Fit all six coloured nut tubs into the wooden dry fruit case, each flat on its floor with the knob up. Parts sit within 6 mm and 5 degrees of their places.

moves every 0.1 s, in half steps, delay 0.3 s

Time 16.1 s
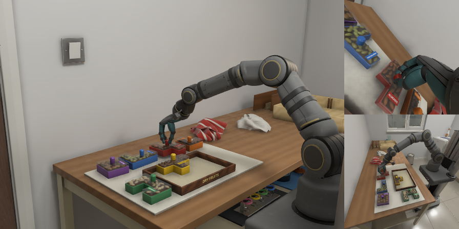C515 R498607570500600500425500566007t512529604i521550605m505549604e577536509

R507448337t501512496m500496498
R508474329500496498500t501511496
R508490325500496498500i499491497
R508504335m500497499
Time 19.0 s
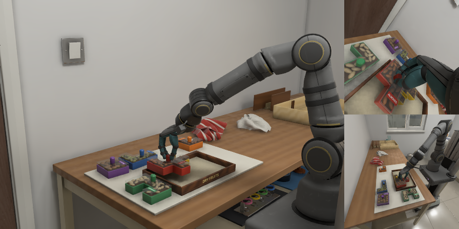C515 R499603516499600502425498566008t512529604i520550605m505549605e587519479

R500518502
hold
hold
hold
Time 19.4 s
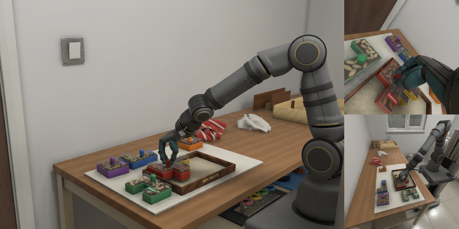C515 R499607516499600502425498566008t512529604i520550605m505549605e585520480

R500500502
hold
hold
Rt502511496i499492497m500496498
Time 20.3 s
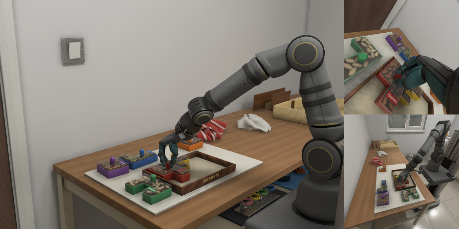C515 R499609516499600502425498566008t513529604i520550605m505549605e584520480

R498470494500496500500t500495500i500505500m500506500
R493464485500488500500t500494500i500506500m500506500
R481468463500472500500i500504500
R469478440498454500500t500498500
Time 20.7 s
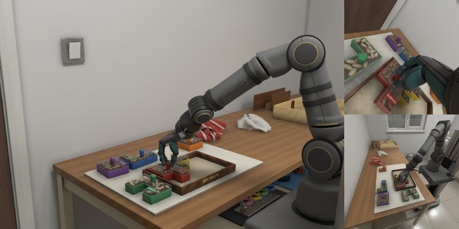C515 R499607516499600502425498566014t512526604i520553605m505552605e585520480

R455490417498438498500
R450498408498430498500
R455504413498436498500
R462504431498448500500
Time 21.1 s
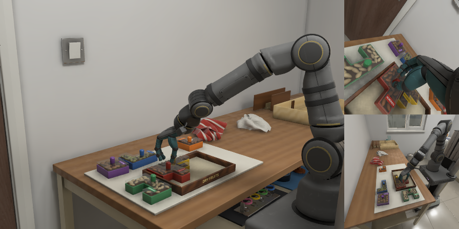C515 R497603512499600502418498557024t512521604i520558605m505558605e587519479

R476504456498466500500
hold
hold
hold
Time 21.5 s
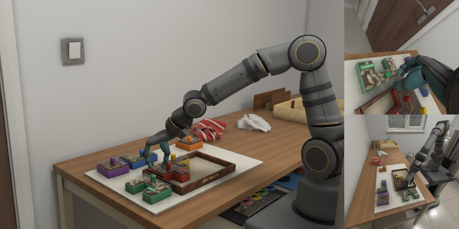C515 R490603499500600500404500528024t512521604i520558605m505558605e585520482

R500500500
hold
hold
hold
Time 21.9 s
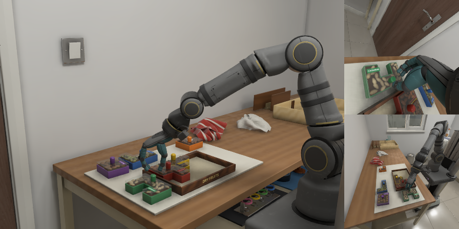C515 R488603496500600500402500520024t512521604i520558605m505558605e584521484

R500506502
R502512500t500503500i500497500m500498500
R502524500t500505500i500495500m500496500
R502534500t500505500i500495500m500496500
R500534500t500504500i500494500m500496500
R500530502t500504500i500494500m500496500
Rt500504500m500496500
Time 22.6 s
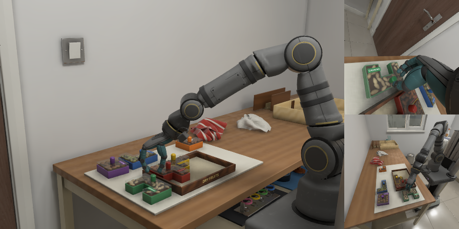C515 R488605496500600500402500520020t512523604i520556606m505556605e583521484

Rt500503499i500498499m500499499
R502504502t501512496i499495498m500495498
Rt502520492i498491496m499492496
Rt502521491i498490496m499491496
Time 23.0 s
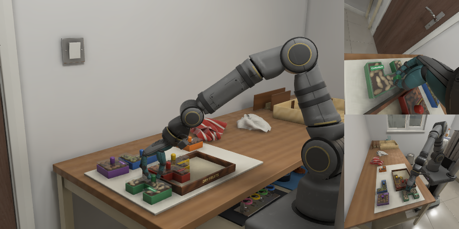C515 R488610496500600500402500520012t513527605i520550606m505552605e581522485

Rm499490495
Rt502521491i499489496m500489495
Rt501514495i499493497m500492497
R500498500t501513495i499493498
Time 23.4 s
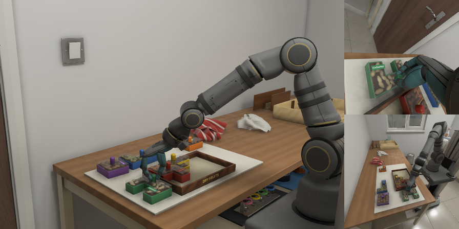C515 R489610496500600500402500520008t513530603i519549605m505552604e581522485

R500490502i498495498
R502476502500502500500
R506448503500510500500
R515422507500522502500
R529406510498546502500
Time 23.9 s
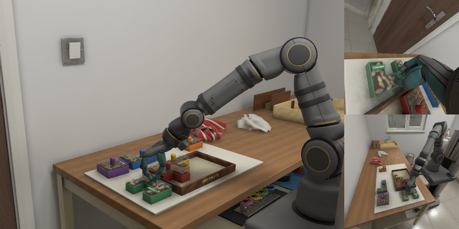C515 R489610495500600500402500520007t513530604i520547605m505552605e581522485

R543406514498570504500
R558426519498590504500t501515495i499494498m500490496
R566452523498604504500t501517493i499493497m500489495
R572474526499614506500t501520492i499491497m500488495
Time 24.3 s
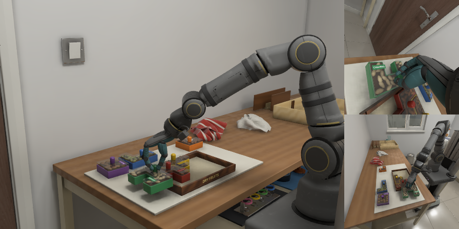C515 R490601496499600500404500529007t513530603i519548605m505552605e586520480

R573488528500618506500t501519492i498492497
R572494526502620506500i498492497
R572500526504618506500t501518493i498493497
R568512524504612506500t501516494i499494498
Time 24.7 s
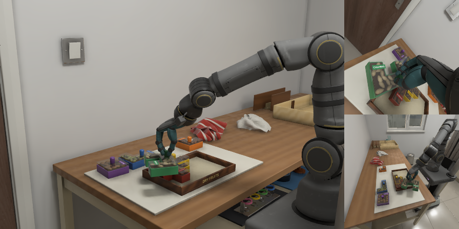C515 R499592499498600499429499570006t513531603i520547604m505552605e593517470

R562524523504600504500
R548534518504578504500t500514494i499495498m500490495
R535536511502554502500t500513495m500491496
R521528506502532500500t500512495i499496498
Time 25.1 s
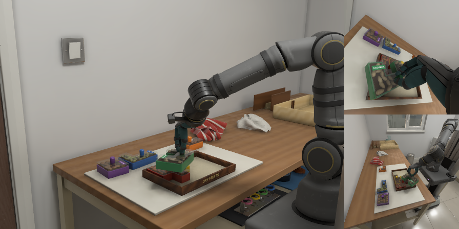C515 R510592502494600502482497598006t513531604i520547605m505552605e593517470

Rt500512496m500490496e488504519
hold
Rt500514495m499489495
hold
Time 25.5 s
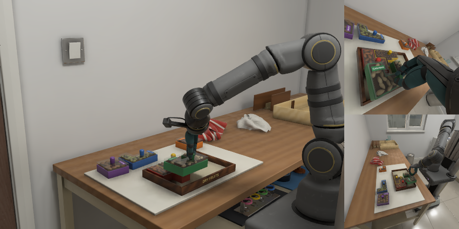C515 R516597504494600505517496599006t513530604i520547604m505552605e588518473

hold
hold
Rt501515495i498495499m500488495
hold
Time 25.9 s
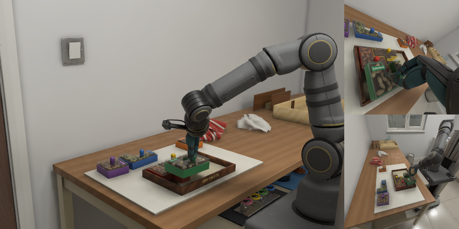C515 R516598504495600506520495598006t512530604i520546604m505552605e587519475

hold
R498506502504500498500t500513495i499496498m501490495
R494512500506498496500t500511496m501491496
R494518500505498494500t500510496i500498499
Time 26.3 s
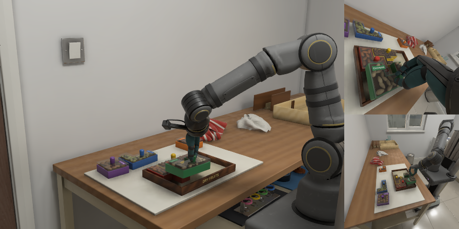C515 R516598504495600506519495598006t512531604i520547605m504552605e587519475

R496518500m500492496
R500514500m500491496
Rm500490495
Rt501512496i499497499m500489495
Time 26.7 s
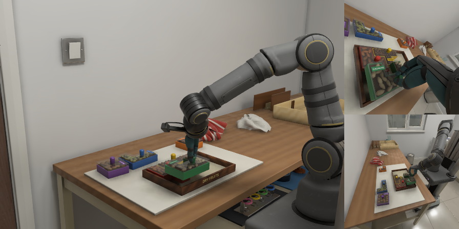C515 R516599504496600508519493598007t512530604i520546605m505552605e585519477

Rt501513496i499496499
Rt501514495
Rm499489495
Rt501513496i499497499m499490496
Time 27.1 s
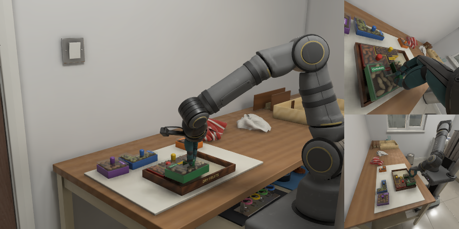C515 R516601504498600508518492598007t512530604i520547605m505552605e584520478

Rt500512496i499498499
Rt500511496m500491496
Rt500510497
R500500502t500509497i499498499
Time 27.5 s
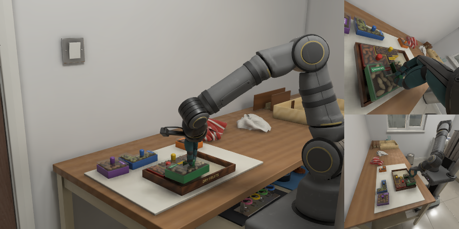C515 R516601504498600508518492598006t512530604i520546605m505552605e584520478

R498504504m500491496
R497512506
R497520506
R499526506m499490495
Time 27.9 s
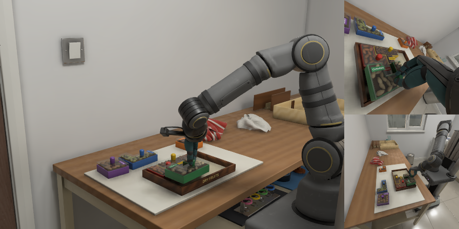C515 R516601504498600508518492598007t512530604i520547605m505552605e584520478

R500528504
R500526502
R500522500t501511496
R500518500
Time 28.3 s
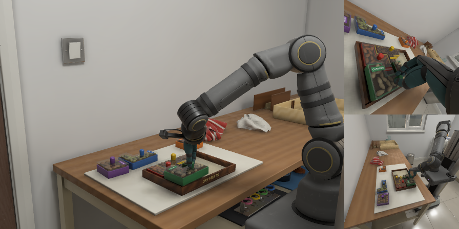C515 R515604505498600508518492598007t512530604i520547605m505552605e582520479

Rt501512495m500489495
R500506502t501513495
Ri499497499
Rt501515495i499496499m500488494
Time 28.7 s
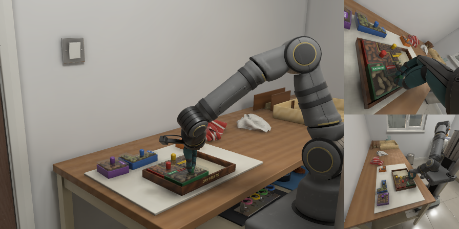C515 R515608505498600509518492598007t512530604i520547605m505552605e580521481

Rt501516494m500487494
hold
Rt501512496m500490496
Rt500504499i500499500m500496499
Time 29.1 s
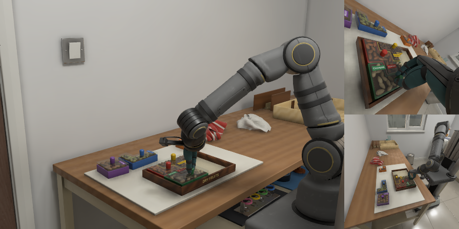C515 R515609505498600508518492598006t512530604i519547605m505552605e580522481

R500498502t500499500i500501500m499500500
Rt500499500i500502500m499501500
R500496502t500498500i500502500m500502500
R500488502t500498500i500503500m500502499
R500476502500498500500t500494500i500508500m500506499
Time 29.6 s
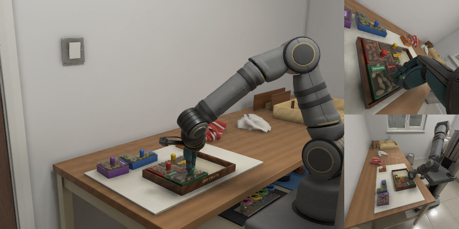C515 R515608505498600508518492598009t512529604i520547605m505553606e580522481

R493468511500492500500t500494500i500509500
R482464522500480500500m500503500
R456472550498456500500m500500501
R432482576496430498500t501498500
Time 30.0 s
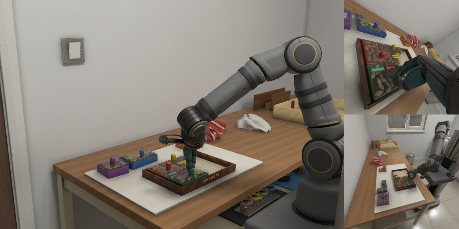C515 R515607505498600509518492598017t512525604i520552605m505557605e581521481

R408492602494408497500m500499500
R393496619494390497500
R384498628496382494500e486534593
R380498632498378496500e480556626
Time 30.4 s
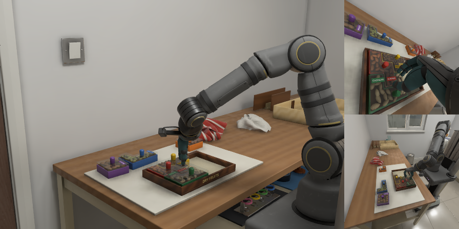C515 R508603512496600506496494600024t512521604i520558605m505559606e583520480

R380496632500380496500
R386496628500386498500
R407500612500404500500
R431504588500426502500
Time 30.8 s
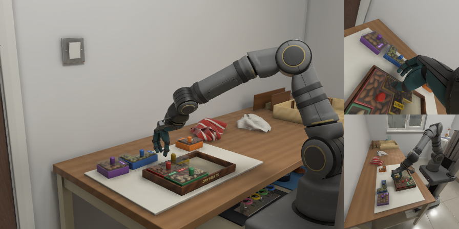C515 R491603529499600500440499580025t513520604i520558605m505558605e581524492

R461506557500454502500
hold
hold
hold
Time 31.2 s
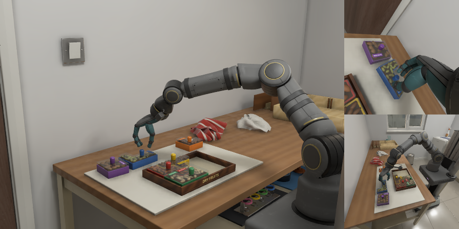C515 R477603545501600500409501542025t513520604i520558605m505558605e577541513

hold
hold
hold
hold
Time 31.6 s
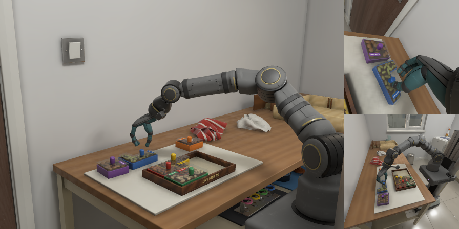C515 R476603548500600500407500536025t513520604i520558605m505558605e575546517

R500506500
R502512502t500502500i500498500m500498500
R502526502t500507500i500496500m500492500
R502534502t500509500i500496500m500496500
R502536502t500504500i500496500m500495500
R500530500t500503500i500496500m500496500
Rt500503500i500496500
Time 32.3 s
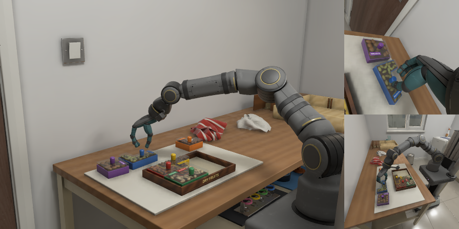C515 R476605548500600500407500536021t513522604i520556605m505556605e575546517

R500510500t500502499i500499499m500499499
Rt501512496i499496498m500496497
Rt502520492i499492497m500492496
Rt502522491i498490497m500491496
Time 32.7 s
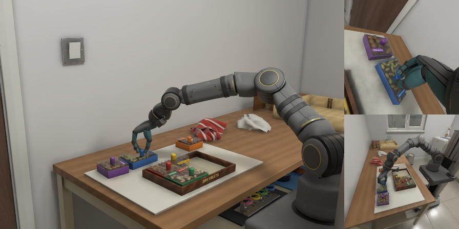C515 R476609548500600500407500536012t513527604i520552605m505551605e575547518

Ri498489497m499490496
Ri498489496
hold
R502498502
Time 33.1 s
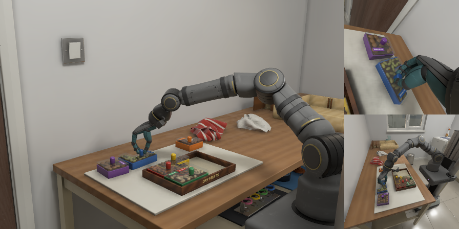C515 R476610548500600500407500536008t513530604i520552605m505550604e575548518

R502488500t502517493i499491497m501492497
R506474500500504500500t501514495i499493498m501494498
R519444492500518502500
R539416483500538502500t501513495e532428453
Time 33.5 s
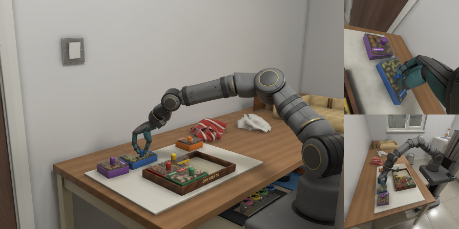C515 R476610548500600500407500536007t513530604i520551605m504550604e575548518

R568402470500564502500
R593406458500588502500
R614432452500606502500t501515494i498491497m500492496
R626458449502618502500t502518493i498490496m499491495
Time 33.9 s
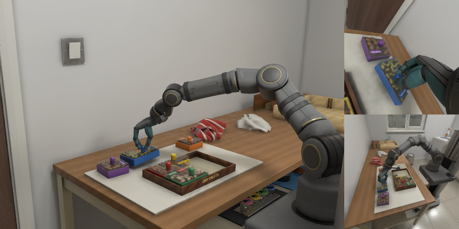C515 R478604547500600500409499542008t513530604i520552605m505550605e577543515

R630480449502624504500t502519492i498489496m499490495
R632490447504626504500
R632496447504626502500t502520492
R628500447504622502500
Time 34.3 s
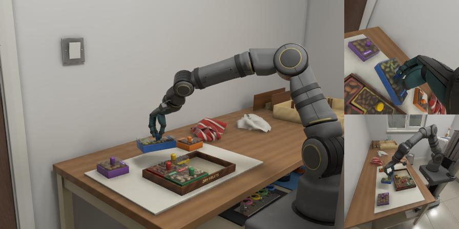C515 R492593540499600501439499579008t513530604i520551605m505550605e583526497

R614510452504610500500
R597522460504592500500
R568532470502566498500
R541538483500540498500t501518492
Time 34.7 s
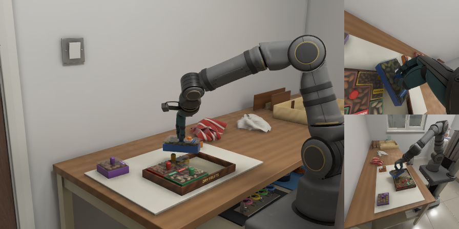C515 R512592532498600503499497600008t513530604i520551605m504550605e587520483

R519530490500520498500
R510518497
hold
hold
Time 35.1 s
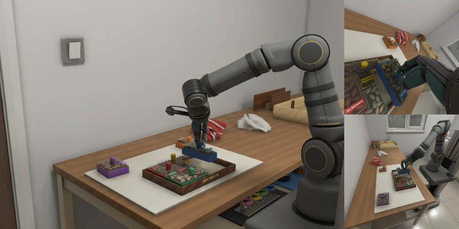C515 R524596527499600505539496592007t513530604i520551605m504550605e587520481

hold
hold
R500506500504498500500
R500512500506498501500
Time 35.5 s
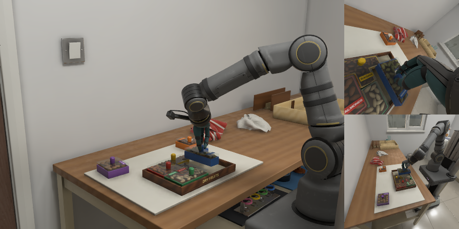C515 R525598526500600505542495591008t513530603i520551605m504550605e586520482

R500518498
R498520500504498502500e495502512
R494522500
R490522503502498500500
R490524503
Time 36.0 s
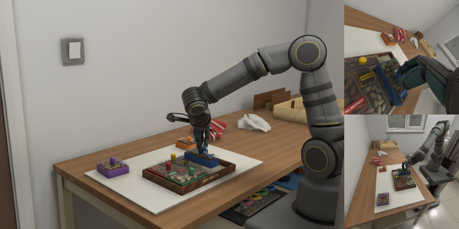C515 R525600526499600507541493591008t513530603i520551605m504550605e586520482

R494528502
R498528502
R500528502
R500522500
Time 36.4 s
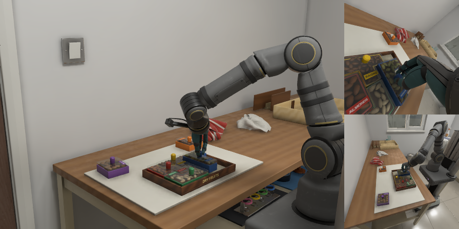C515 R524603526500600508541493591008t513530603i520551605m504550605e584521485

R500518500
hold
hold
hold
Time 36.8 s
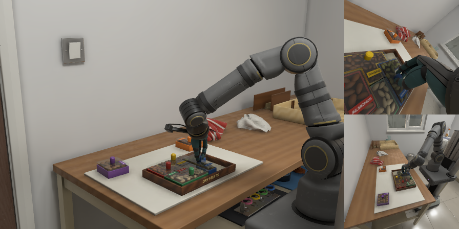C515 R523608526500600508540492591008t513530603i520551605m504550605e582522487

hold
Rt500510497i499494498m500495498
R500498502t500499500i500499500m500499500
Ri500501500m500501500
R500496502t500499500i500502500m500502500
R500488502t500499500i500502500m500502500
R498478500500498500500t500498500i500503500m500503500
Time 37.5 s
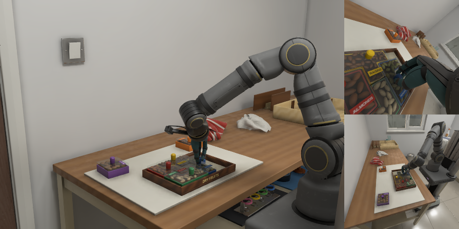C515 R523608526499600509540492591010t513529604i520552605m504550605e582522487

R490468501500492500500t500493500i500505500m500506500
R472466502498482500500i500504500m501505500
R438472505498462500500
R402482506496438500500
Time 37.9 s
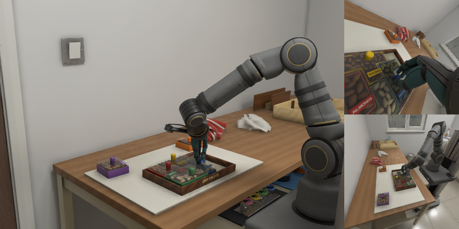C515 R523607526499600509540492591015t513527604i520555605m504553605e582522487

R368492509496416498500
R346498509496402498500t500499501e462532551
R332498510496394498500
R326500510496390498500
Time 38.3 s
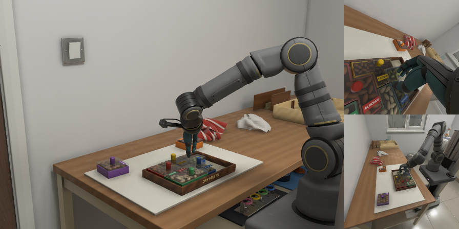C515 R514603526498600507521494598024t513521604i520558605m505558605e582522486

R324498510496388498500
R322498511496388498500
R326498510498390498500
R336500511500398498500
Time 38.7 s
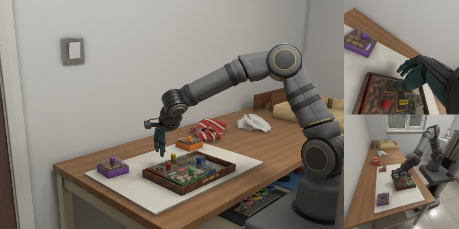C515 R489603528498600503468497595025t513520605i520558605m505558605e576528495

R364504509500414500500
R399508510500436500500
R438510507500460500500
hold
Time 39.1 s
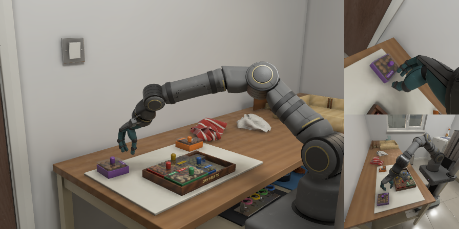C515 R464602529500600500423500564025t513520605i520558605m505558605e565541505

hold
R498500502500496502500
hold
hold
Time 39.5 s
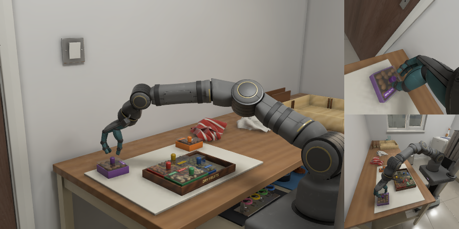C515 R453603530500600500411500545025t513520605i520558605m505558605e556554507

hold
R500504500
R502512502t500504500i500497500m500497500
R502524500t500506500i500495500m500495500
R502534502t500506500i500495500
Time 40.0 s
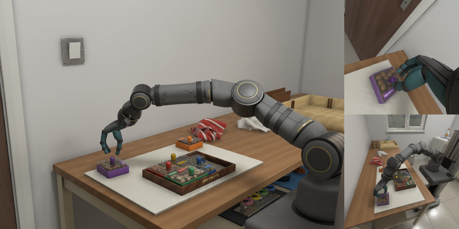C515 R453604530500600500410500544025t513520605i520558605m505558605e556555507

R502534502t500506500i500494500m500495500
R502528502t500505500i500494500m500495500
Rt500504499i500498500m500498500
Rt500508497i499497498m500497498
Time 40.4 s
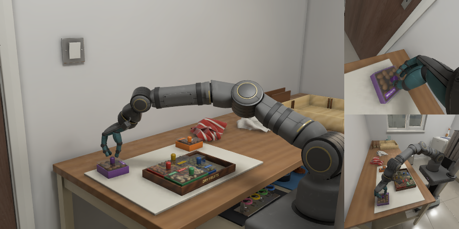C515 R453606530500600500410500544016t513525605i520554605m505554605e556555508

R502504500t501509496
Rt501512497i499494498m500494498
Rt501511497
Rt501512497i499493499m500493498
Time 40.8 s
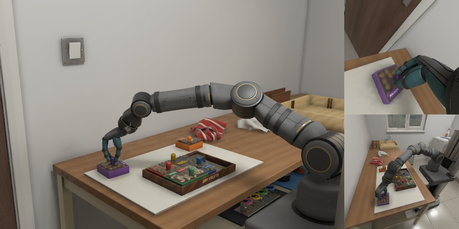C515 R453610530500600500410500544010t513528605i520551605m505551605e556556508

Rt501513496i499493498m500492497
Rt501514495
R500500502t501515495i498493498
R500490502t501517494i498493497m499491496e500504504
